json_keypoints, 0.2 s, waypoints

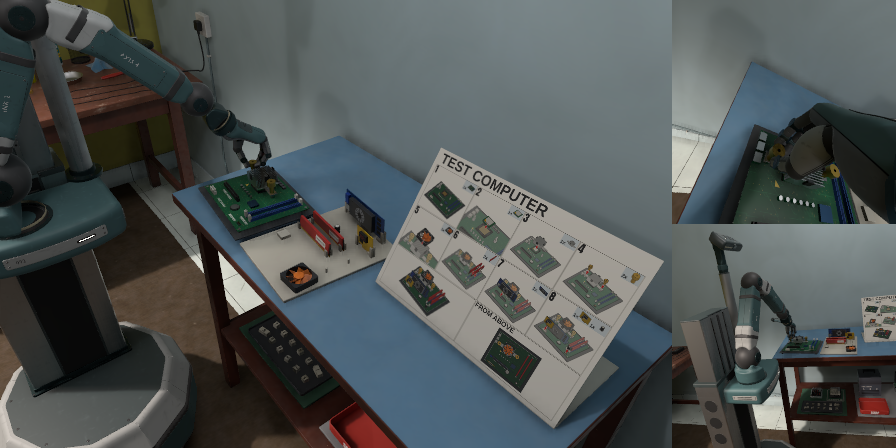R 140 536 67, -15 6 -99, 39 92 -1, 12, tips 13 33 124, 22 62 126, 4 57 124. Base. Camera 1206 -12 735, -64 49 -59, 61 79 0
{"arm": {"points": [157.9, 529.7, 185.6, 134.2, 521.9, 67.1, 146.5, 551.0, 67.0], "thumb": [13.1, 32.8, 123.7], "index": [22.3, 61.7, 125.5], "middle": [4.5, 57.1, 123.7]}, "base": [0.0, 0.0, 0.000]}

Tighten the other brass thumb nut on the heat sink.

{"arm": {"points": [156.5, 529.9, 186.6, 133.5, 520.2, 67.9, 146.9, 553.0, 67.9], "thumb": [13.0, 30.3, 123.8], "index": [22.3, 64.8, 125.6], "middle": [4.5, 60.1, 123.8]}, "base": [-0.1, 0.0, 0.000]}
